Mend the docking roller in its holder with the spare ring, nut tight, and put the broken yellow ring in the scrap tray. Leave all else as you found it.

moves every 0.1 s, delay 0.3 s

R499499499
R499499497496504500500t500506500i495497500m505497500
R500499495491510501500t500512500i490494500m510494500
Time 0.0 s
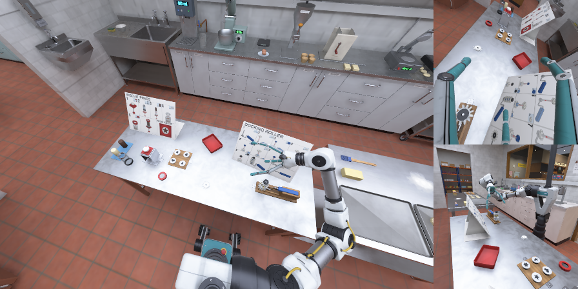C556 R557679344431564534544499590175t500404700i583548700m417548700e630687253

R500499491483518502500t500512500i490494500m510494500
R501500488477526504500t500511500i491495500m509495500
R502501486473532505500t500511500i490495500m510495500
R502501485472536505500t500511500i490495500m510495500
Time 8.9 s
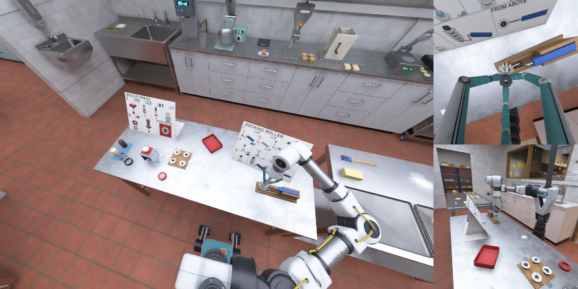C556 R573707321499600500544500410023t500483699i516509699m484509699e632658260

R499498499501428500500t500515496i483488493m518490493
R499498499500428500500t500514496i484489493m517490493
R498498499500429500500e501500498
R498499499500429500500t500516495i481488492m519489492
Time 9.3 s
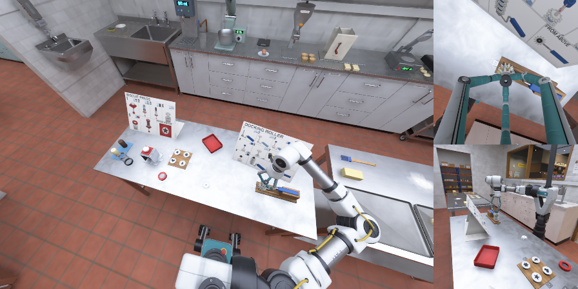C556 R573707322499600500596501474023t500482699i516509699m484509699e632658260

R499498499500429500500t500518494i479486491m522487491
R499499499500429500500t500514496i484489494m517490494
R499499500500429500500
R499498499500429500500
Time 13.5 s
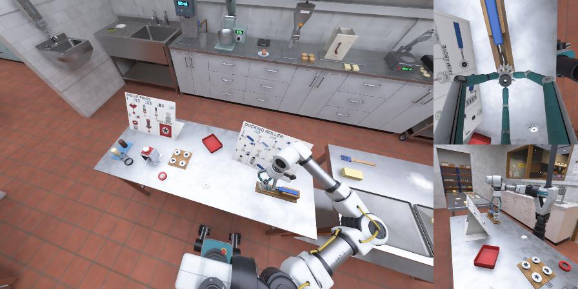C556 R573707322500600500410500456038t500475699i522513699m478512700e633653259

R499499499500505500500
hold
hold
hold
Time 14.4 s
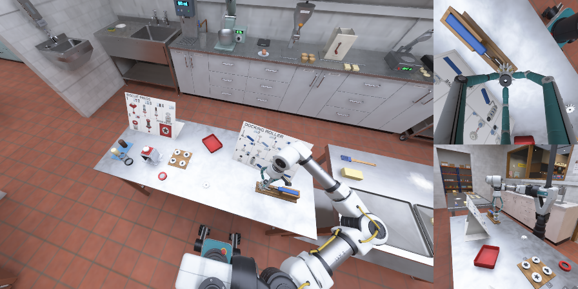C556 R573707322500600500400500500033t500478699i520512699m480511700e633653259

R499499500500471500500t500509498i493496497m509496497
R499499499500453499500t500511497i491494496m511495496e501500498
R499499499500441499500i491493496
R498498499500433500500
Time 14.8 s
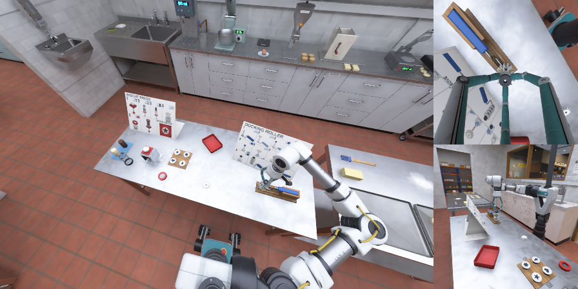C556 R573707322500600500401500490027t500479700i516510700m482509700e633653259

R498498499500431500500t500508498
R498498499500430500500
R498498499500430500500e502501497
R498498499500429500500
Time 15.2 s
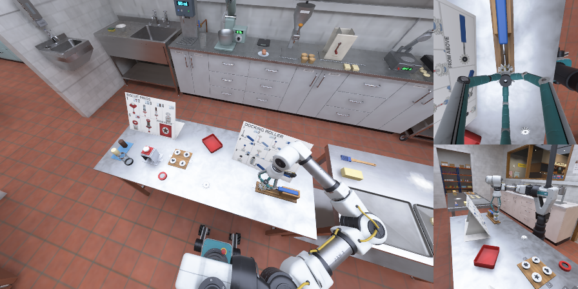C556 R573707322500600500430500428025t500481699i516509699m483509700e633653260

R498498499500429500500
R498498499501429500500t500510497i489492496m510494496
R498498499501430500500t500511497i487491496m512493496
R498498499500430500500t500508498i490493497m509494497e502501497
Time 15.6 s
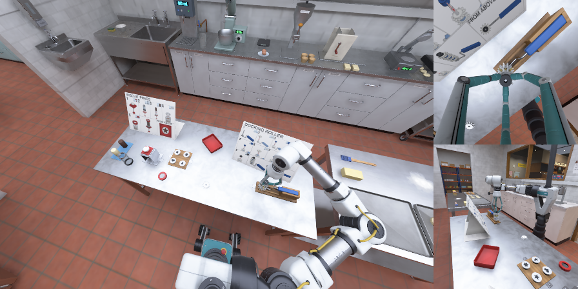C556 R573707322500600500507500400025t500481699i516509699m484509700e633654260

R498498499500430500500
R498498500500430500500i489492496
R499499499500429500500m510493496
R499499499500429500500
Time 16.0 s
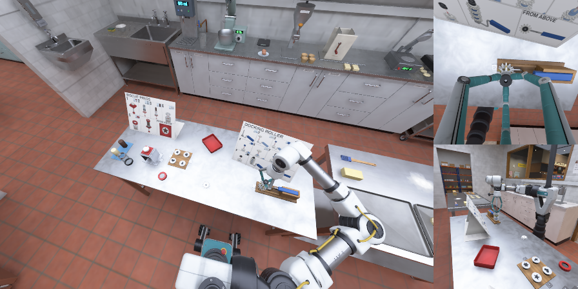C556 R573707322500600500579500439025t500481699i516510700m484510700e633655260

R498499499500429500500e501501498
R498498499500430500500
R498498499500430500500
R499498499500430500500i491492497m510494497
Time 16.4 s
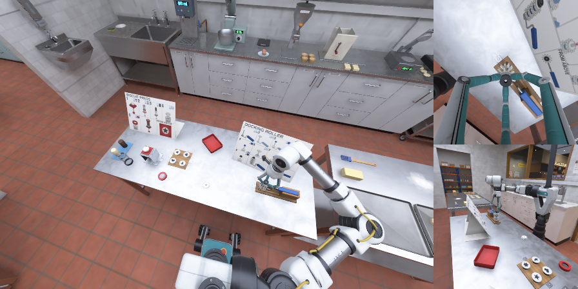C556 R573707322500600500598500519025t500481699i516510699m483509700e632655260

R499498499500430500500t500509498i490491496m512493496
R499499499500430500500t500508498i491491496m511494496e501501498
R498499499500431500500
R498498499500439500500
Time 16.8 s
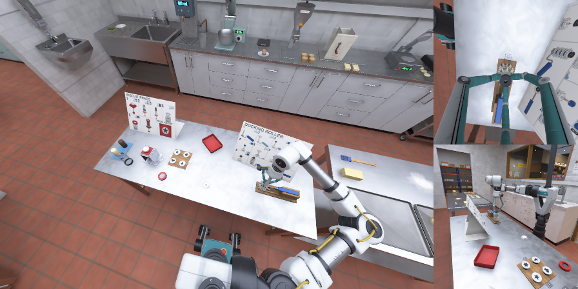C556 R573707322500600500552500585025t500481699i516510699m483509700e632655260

R498498499500450500500i491492497m510495497
R499499500500468500500
hold
hold
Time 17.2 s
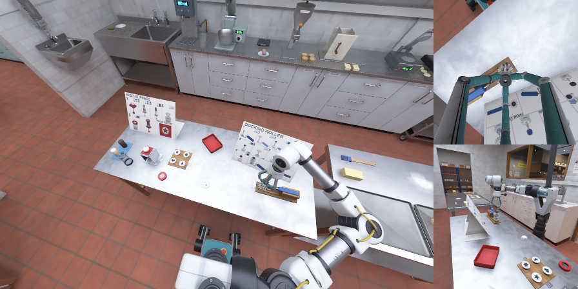C556 R573706321500600500477500597025t500481700i516509699m483509699e632656260

hold
R498498499
hold
hold
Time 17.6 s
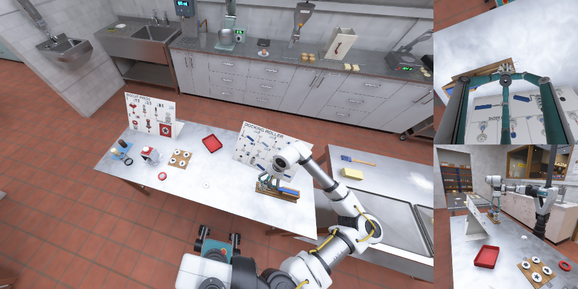C556 R573707322500600500458500591025t500481700i516509700m483510699e632656260

Rt500506498i493494497m507495497
R498499499500504500500t500502499i498498499m502498499
R499499499500515500500t500499500i501500500m499500500
R499499499500530500500t500499500i501501500m499501500
R499499499500547499500t500498500i502501500m498501500e503498495
R499499499500559499500t500497500i502502500m498501500
R499498499500566500500t500495500i504503500m496502500
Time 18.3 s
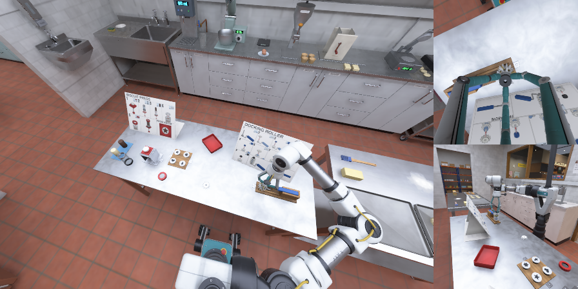C556 R573707322500600500467500594027t500480700i517509700m482510700e632656260

R499499499500569500500
R499499499500570500500t500498500m498501500
R499499499500570500500e502497496
R498499499500570500500
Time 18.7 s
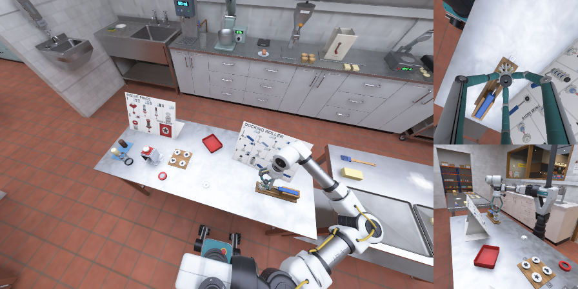C556 R573707322500600500535500594035t500475700i520511700m479512700e633656260

R499499499500570500500
R499499500500570500500
R499499500500570500500
R499499500500570499500
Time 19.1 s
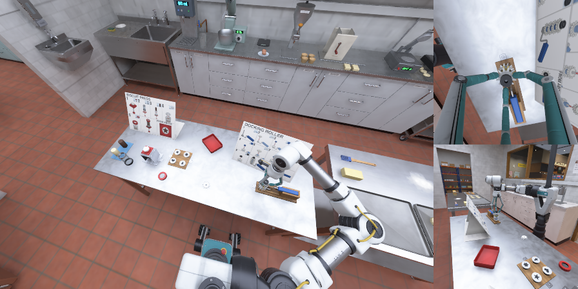C556 R573707322500600500593501536038t500474700i522512700m478513700e633655260

R498499499500570499500e502498497
R498499499500570500500
R499499499500570500500
R499499499500570500500
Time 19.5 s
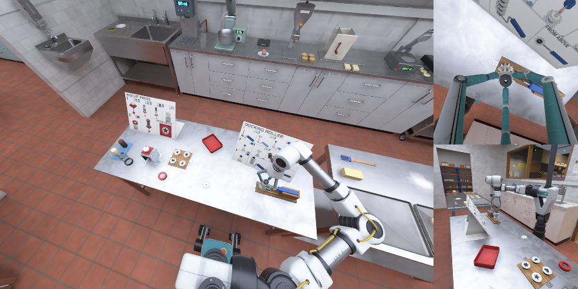C556 R573707322500600500589500455038t500474700i522512700m478513700e633655260

R499499500500570499500
R499499500500570499500e501497498
R499499499500570500500
R499498499500570500500
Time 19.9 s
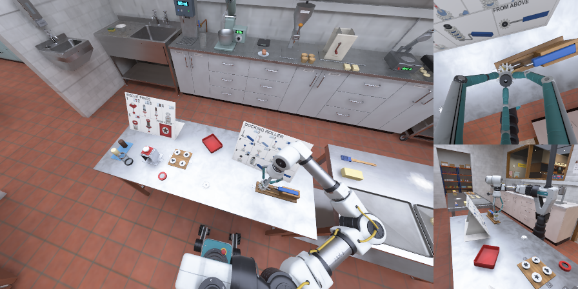C556 R573707322500600500526500403038t500474700i522512700m478513700e633654260

R499499499500570500500
R498499499500570500500
R498499499500568500500e501498498
R499499499500560500500
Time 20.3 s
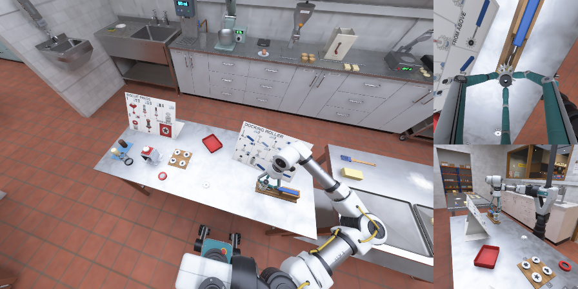C556 R573707322500600500446500416038t500474700i522512700m478513700e633653260

R499498499500549500500
R499498500500532500500
hold
hold
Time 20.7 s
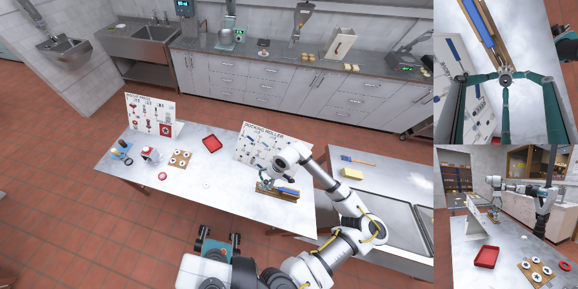C556 R573707322500600500402500478038t500474700i522512700m478513700e633653259

hold
hold
R499499499500499500500t500503500i497499500m503499500
R499499499500498500500t500509500i495497500m508496500
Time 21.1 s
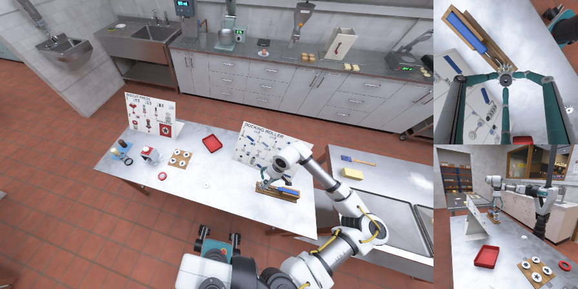C556 R573707322500600500400500498038t500474700i522512700m478513700e633652259

Rt500510500m505497500
R498499499500497500500t500505500i495497500m505497500
R498499499500486500500t500502499i497498499m503498499
R498499499500471499500t500506497i492495497m509495497
R498499499500454499500t500511496i488493495m514493495
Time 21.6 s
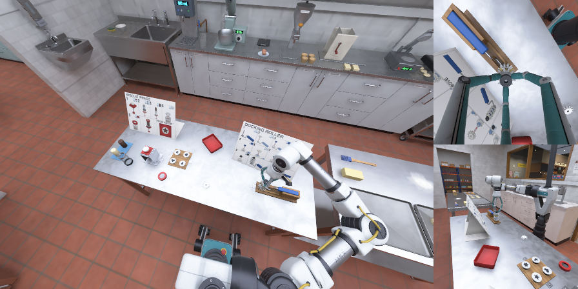C556 R573707322500600500400500497028t500481700i518511700m483510700e633652259

R499498499500441500500t500512496i487491495m516493494e500501499
R499498499500434500500t500508498i492494497m511496496
R499498499500431500500m511496497
R498498499501430500500i492493497
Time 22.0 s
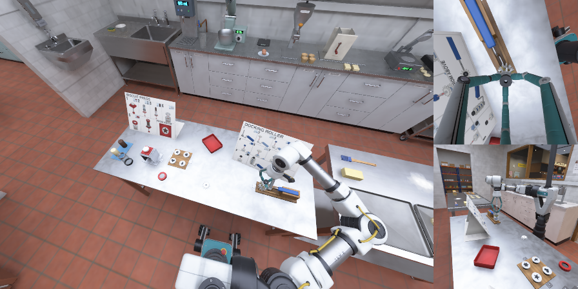C556 R573707322500600500408500460025t500482699i516510699m483509699e633653259

R498498499500430500500e501501498
R499498499500430500500
R499498499500430500500t500509498i491492497m512494496
R499498499501430500500t500508498m512495496
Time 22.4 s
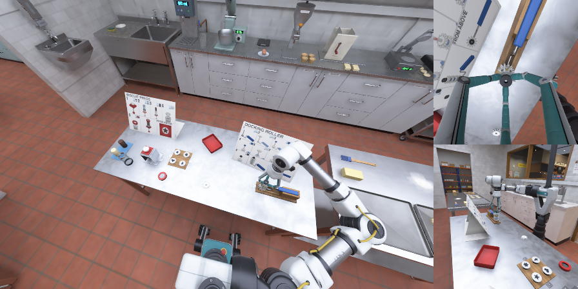C556 R573707322500600500467500406025t500482699i516510699m484509699e633654260

R499498499501430500500i492493497m511495496
R499498499500430500500e501501498
R499498499500430500500
R498498500500430500500m511496497
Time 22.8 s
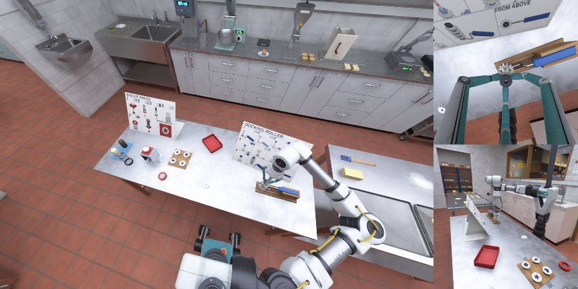C556 R573707322500600500548500412025t500482699i516510699m484509699e633654260

R498498499500430500500t500509497i491492496m512495496
R498498499500429500500t500508498i491492497
R499498499500429500500t500507498i492492497m511495497e501500498
R499498499500430500500t500508498i491492497
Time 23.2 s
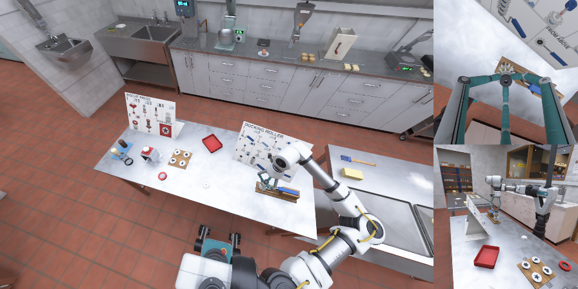C556 R573707322500600500597500477025t500482699i517510699m484509699e633655260

R499498499500430500500
R498498500500430500500
R498498500500430500500
R498498499500430500500e501501498
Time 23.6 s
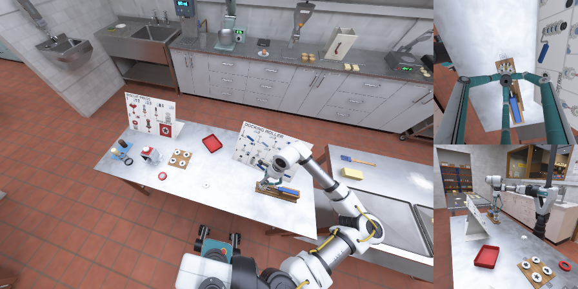C556 R573707322500600500582500557025t500482699i517510699m484510700e633655260

R498498499500431500500
R498498499500439500500i491492496m513494495
R498499499500450500500m512495496
R499499499500469500500t500509497i490492496m513494495
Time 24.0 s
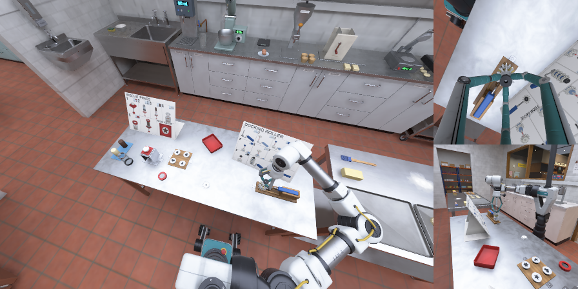C556 R573707322500600500512500599025t500482699i517510699m484509700e632656260

Rt500511497i489491496m514494495
R498498499500495500500i488491496m515493495
Rt500507498i492493497m511496497
hold
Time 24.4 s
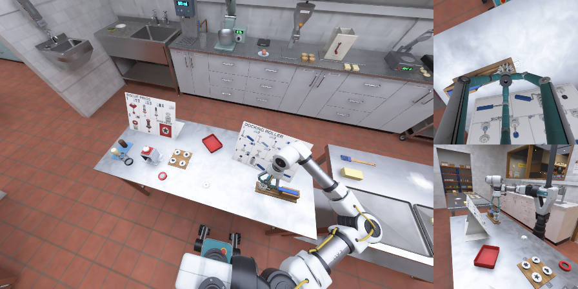C556 R573707322500600500459500591024t500482699i516510699m484509699e632656261

hold
R499498500500501500500t500504499i496497499m506498498
R499498500500504500500t500501500i499500500m501500500
R498499499500516500500t500499500i501500500m499500500
R498499499501530500500t500498500i501501500m499501500
